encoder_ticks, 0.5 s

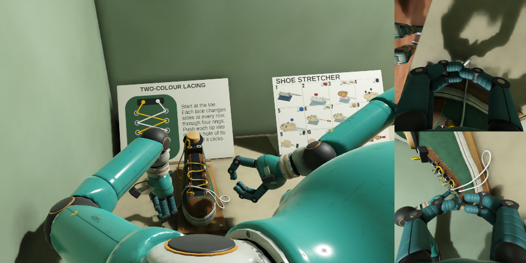R joints 77 71 -90 138 1 -47 -88, 450 -87 118, 69 52 -50, -43 -26 -86, 13, tips 0 -16 129, 12 14 131, -12 14 131. L joints 75 32 -57 75 69 -93 -122, 535 90 23, 1 0 -100, 100 8 1, 0, tips 0 7 130, 12 -5 130, -12 -2 131. Torso joints 471. Base. Camera -125 320 613, 79 -42 -44, -49 -87 -5
2925,2855,1028,3615,2060,1511,1043,13,0,-16,129,12,14,131,-12,14,131,2906,2413,1397,2906,2829,994,662,0,0,7,130,12,-5,130,-12,-2,131,471,0,0,2048

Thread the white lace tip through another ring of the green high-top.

2924,2855,1027,3615,2060,1512,1043,13,0,-15,130,12,14,130,-12,14,130,2917,2420,1404,2938,2816,982,725,0,0,4,128,12,-2,129,-12,0,130,472,0,0,2048
